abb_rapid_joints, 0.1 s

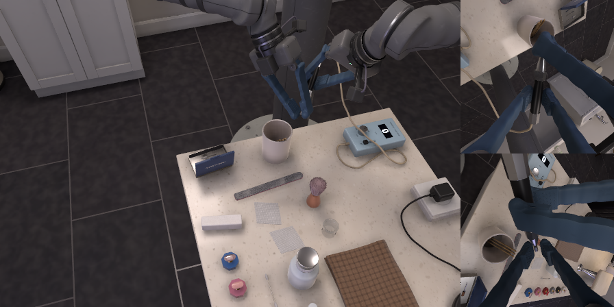R joints 72 21 -81 102 -132 71 -107, 525 114 936, 21 55 -81, 15 80 58, 13. L joints 70 51 -72 108 -98 91 -150, 445 118 961, -22 -54 -81, 14 -84 53, 17. Camera 1153 206 1611, -55 -23 -80, -36 93 -2
T_ROB_R: MoveAbsJ [72.5,20.7,-81.2,101.6,-132.0,70.9,-106.5], vmax, fine, tool0;
T_ROB_R: g_MoveTo 13.0;
T_ROB_L: MoveAbsJ [69.8,50.8,-72.2,107.9,-97.9,91.1,-150.4], vmax, fine, tool0;
T_ROB_L: g_MoveTo 17.4;

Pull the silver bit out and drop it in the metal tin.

T_ROB_R: MoveAbsJ [72.5,20.7,-81.4,101.9,-132.6,70.9,-106.0], vmax, fine, tool0;
T_ROB_L: g_MoveTo 0.0;
